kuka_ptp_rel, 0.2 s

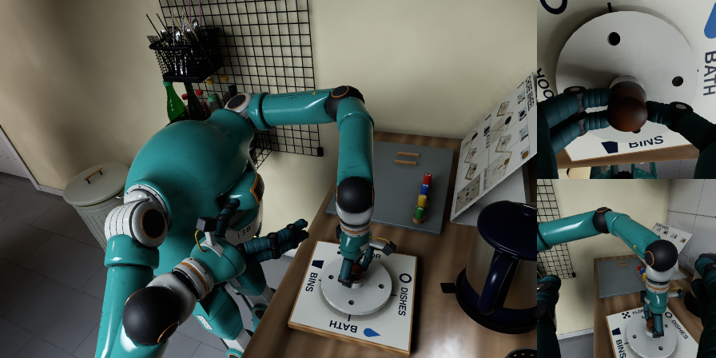R joints 31 57 32 122 130 -72 66, 344 -217 353, 22 97 -7, 98 -22 4, 126, tips 0 -75 146, 12 74 147, -12 74 147. L joints 113 25 -87 79 -75 80 -24, 457 -68 74, 0 0 -100, -16 -99 0, 26, tips 0 23 129, 12 -19 131, -12 -20 131. Torso joints 471. Base. Camera 616 -605 777, -43 68 -59, 89 44 -15

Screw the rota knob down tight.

L: PTP_REL {A1 -1.18, A2 -0.24, A3 1.75, A4 -0.12, A5 -1.66, A6 1.46, A7 -21.81}
L: GRIP(10.6)
